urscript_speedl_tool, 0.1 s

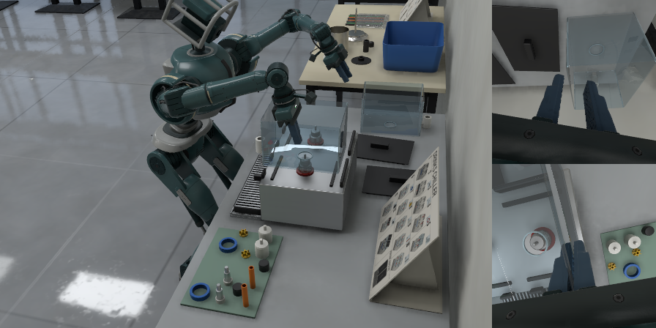R 96 827 1381, 25 97 -9, -28 -1 -96, 3. L 340 913 1981, 49 86 -14, 48 -14 86, 26. Base. Camera 1158, -4 55 84, 100 7 0

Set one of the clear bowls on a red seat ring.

speedl(in_tool([-0.007, -0.002, 0.024, 0.02, -0.03, 0.01]), a=5) # right
rq_move(254) # right
speedl(in_tool([0.000, 0.000, 0.000, 0.00, 0.00, 0.00]), a=5) # left
rq_move(196) # left
set_base([0.000, 0.000, 0.00])
